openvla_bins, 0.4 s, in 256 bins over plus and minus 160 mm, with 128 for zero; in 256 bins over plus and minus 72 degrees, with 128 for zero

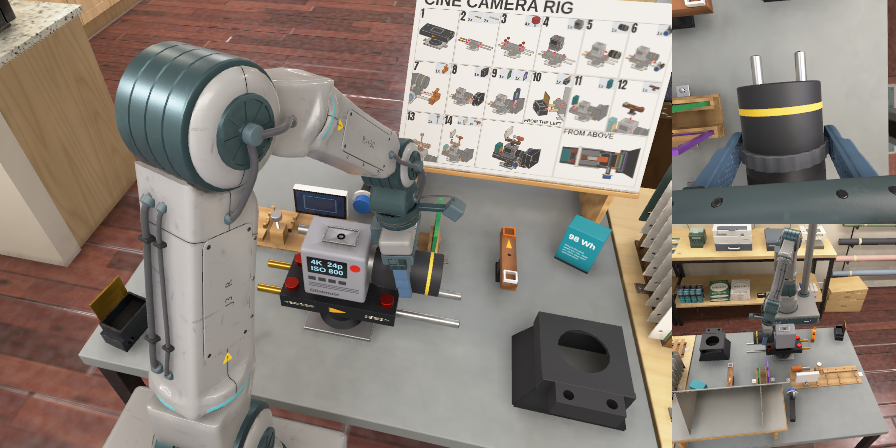R 123 79 817, 22 74 64, -24 68 -70, 78. Base. Camera 795, -2 -71 -71

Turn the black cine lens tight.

128 128 128 112 125 131 167 128 128 128
